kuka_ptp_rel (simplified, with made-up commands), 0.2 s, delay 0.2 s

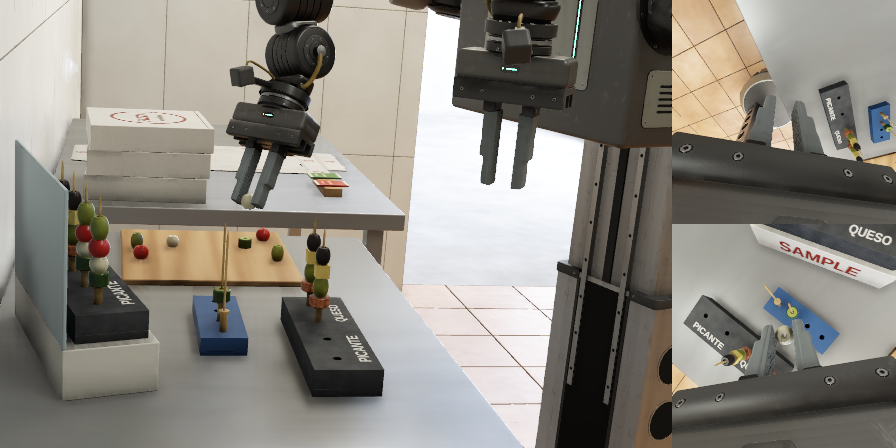R joints 100 24 -112 126 -58 -31 -24, 499 -104 188, 43 25 -87, 50 -87 0, 21. L joints 131 43 -127 129 -66 19 -154, 420 300 299, 0 0 -100, 57 -82 0, 20. Torso joints 842. Camera 1108 1099 490, -51 -83 -24, -86 51 7

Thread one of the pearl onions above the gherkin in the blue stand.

R: PTP_REL {A1 -0.54, A2 -0.17, A3 0.68, A4 -3.61, A5 1.01, A6 1.71, A7 -3.21}
R: GRIP(17.8)
L: PTP_REL {A1 -0.03, A2 -0.05, A3 0.01, A4 -0.05, A5 0.01, A6 0.01, A7 0.00}
